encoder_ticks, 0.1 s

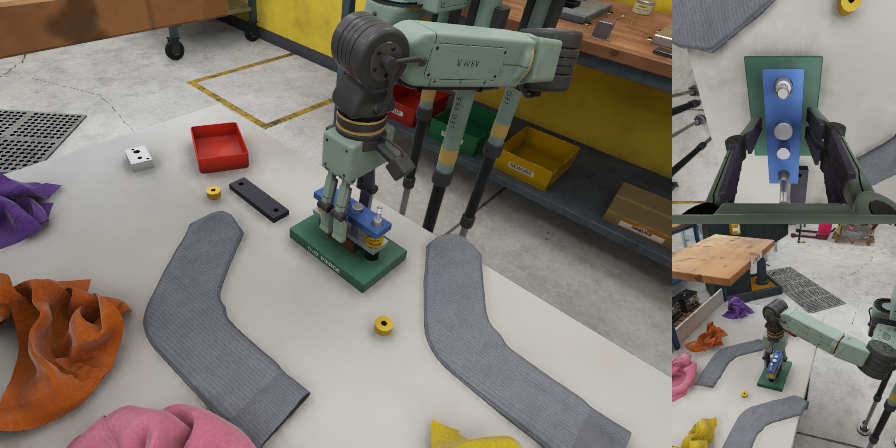R joints -91 104 79 101 74 98 -108, 606 306 67, 0 0 -100, 100 10 0, 56. Torso joints 540. Base. Camera 959 652 480, -52 -55 -66, -77 64 7
1008,3230,2942,3199,2890,3166,822,56,540,0,0,2048

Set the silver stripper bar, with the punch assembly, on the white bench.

1006,3226,2945,3203,2894,3161,821,56,540,0,0,2048
